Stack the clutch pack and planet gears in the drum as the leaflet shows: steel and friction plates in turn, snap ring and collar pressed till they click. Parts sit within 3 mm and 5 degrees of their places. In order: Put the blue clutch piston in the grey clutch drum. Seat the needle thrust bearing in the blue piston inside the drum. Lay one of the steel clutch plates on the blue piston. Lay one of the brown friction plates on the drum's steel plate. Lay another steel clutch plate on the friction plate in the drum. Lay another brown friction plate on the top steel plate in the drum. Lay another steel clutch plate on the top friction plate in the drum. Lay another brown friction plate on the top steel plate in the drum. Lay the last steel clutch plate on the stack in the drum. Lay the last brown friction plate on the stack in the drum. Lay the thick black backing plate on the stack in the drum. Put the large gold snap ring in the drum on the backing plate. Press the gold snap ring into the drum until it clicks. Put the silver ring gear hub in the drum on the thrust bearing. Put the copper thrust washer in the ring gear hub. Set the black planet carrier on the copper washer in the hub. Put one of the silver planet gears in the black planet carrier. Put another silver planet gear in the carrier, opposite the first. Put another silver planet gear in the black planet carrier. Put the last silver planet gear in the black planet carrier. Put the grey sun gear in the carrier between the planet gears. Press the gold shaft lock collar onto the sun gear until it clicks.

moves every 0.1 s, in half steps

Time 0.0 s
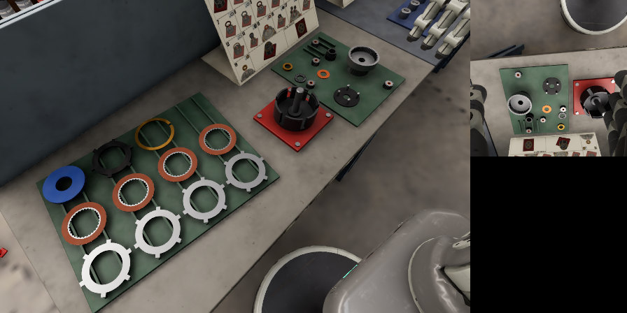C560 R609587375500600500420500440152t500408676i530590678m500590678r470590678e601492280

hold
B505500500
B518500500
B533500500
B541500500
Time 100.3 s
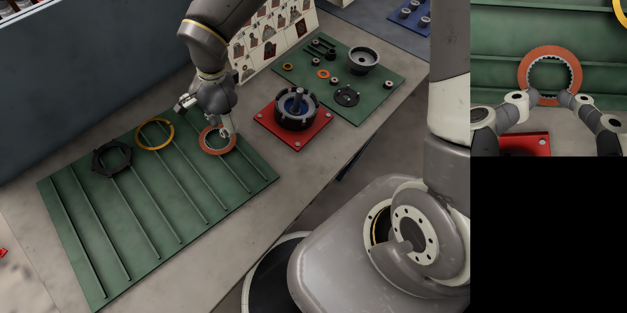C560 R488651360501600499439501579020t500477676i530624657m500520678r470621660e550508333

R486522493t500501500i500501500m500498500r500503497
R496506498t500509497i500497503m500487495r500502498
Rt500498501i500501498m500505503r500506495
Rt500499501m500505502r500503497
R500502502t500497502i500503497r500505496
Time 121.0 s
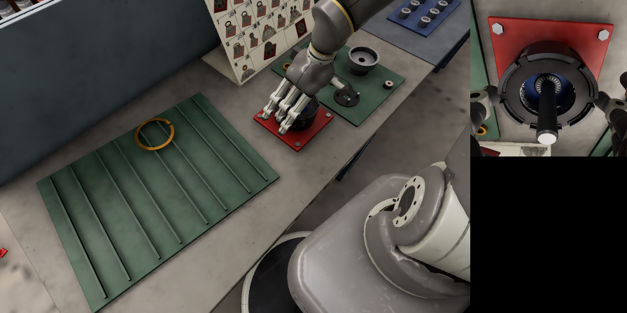C560 R543650380490599510430500429121t500425676i530596676m500569678r470595676e586503325

Rt500497500i500502499m500503500r500502499
Ri500513493m500506500r500513493
Rt500499500i500517491r500517491
Ri500516490r500521487
Ri500515489r500517489
Rt500499500i500512490r500513491
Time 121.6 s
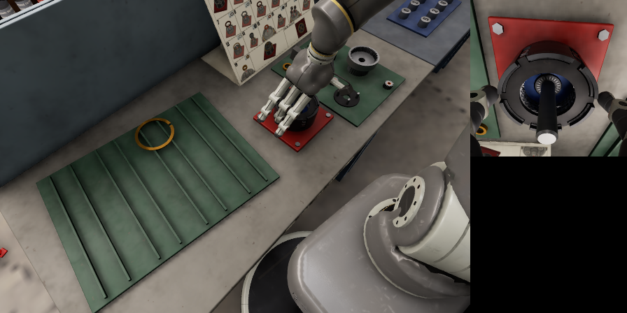C560 R543650380490599510430500429129t500423676i530614665m500575678r470617663e585503325

Ri500509493r500507494
R500492500r500503497
R500472500i500503498r500503497
R500450498
R500432498
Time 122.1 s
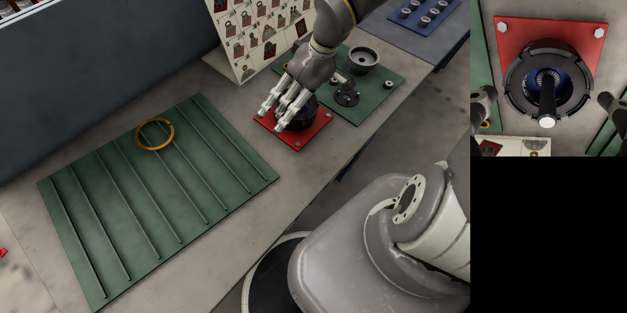C560 R543644380490599510429500429129t500422676i530625657m500575678r470621660e586500320

R498430500r500505496
R492446500
R476468497r500503497
R446486493498502500500r500500499
R418498490496504498500
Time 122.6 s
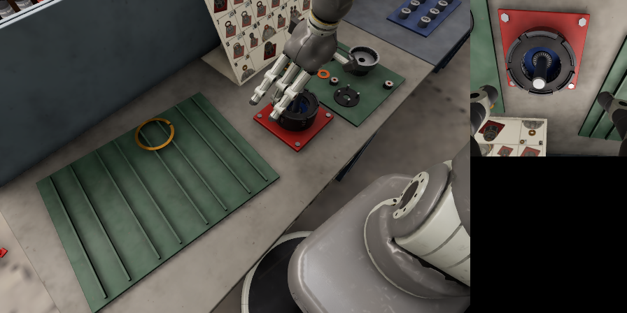C560 R537631379490599510429500430130t500422676i530625657m500575678r470625657e583495311

R397508486496504496500
R389516482496504496500r500501500
R387520482496504498500
R389520484498504498500
R389522484498504498500
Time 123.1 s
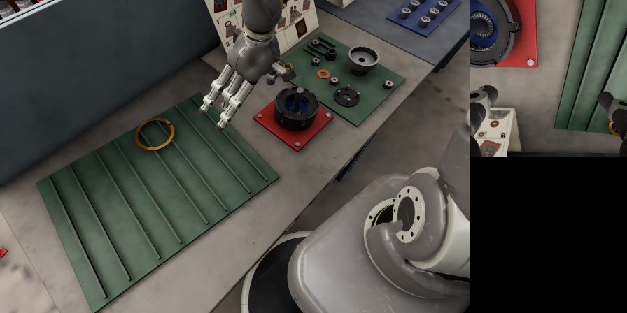C560 R507636374494600507426500433130t500422676i530625657m500575678r470625656e568500324

R387522482496504498500
R389520482496504498500
R389520484498504498500e432540540
R389522484498502498500
R389522484496504498500
